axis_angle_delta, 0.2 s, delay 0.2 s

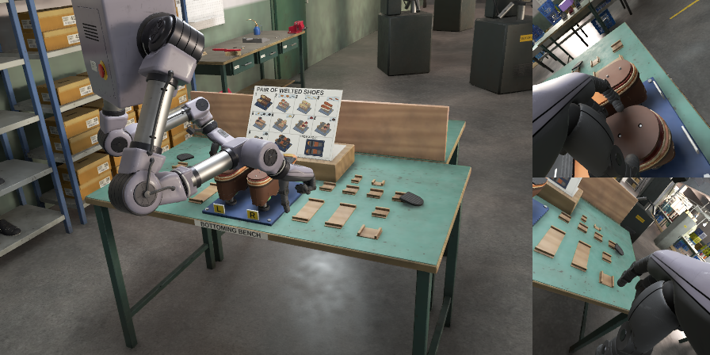R 307 -290 220, 16 -1 -99, 97 18 16, 55, tips 15 -1 124, 25 94 125, 5 43 74, -11 40 66, -27 38 59. L 344 208 154, -4 -1 -100, -58 81 2, 39, tips 15 -10 116, 24 -84 116, 5 -45 63, -12 -43 55, -28 -41 51. Base. Camera -417 -1310 837, 48 78 -40, 83 -55 -7

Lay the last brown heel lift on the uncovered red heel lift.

right gripper: 5.6; thumb: 0.0 0.0 0.0; index: 0.0 0.1 0.0; middle: 0.0 0.0 0.0; ring: 0.0 0.0 0.0; little: 0.0 0.0 0.0
left position: 0.0 0.1 -0.2; gripper: 2.4; thumb: 0.0 -1.1 -0.2; index: -0.1 1.2 -0.2; middle: 0.0 0.1 0.1; ring: 0.0 0.1 0.1; little: 0.0 0.0 0.0
base: 0.0 0.0 0.0
